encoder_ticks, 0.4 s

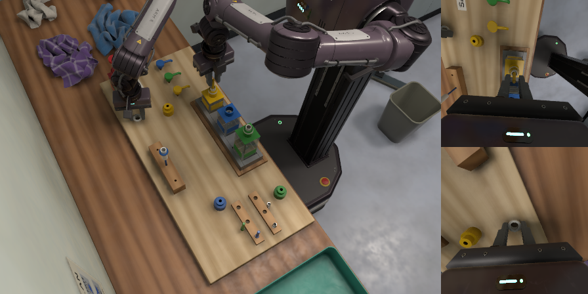R joints 86 12 -124 48 -60 19 64, 614 -180 50, 0 0 -100, 93 -38 0, 27. L joints 107 -6 -110 95 -67 15 102, 376 -96 189, 0 0 -100, -100 -1 0, 17. Torso joints 794. Base. Camera 770 558 1168, -26 -40 -88, -86 50 3
3024,2190,631,2590,1368,2269,2776,27,3269,1977,793,3129,1290,2222,3204,17,794,0,0,2048

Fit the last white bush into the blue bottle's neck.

3086,2248,681,2746,1321,2214,2834,18,3318,2020,843,3167,1247,2264,3201,23,794,0,0,2048
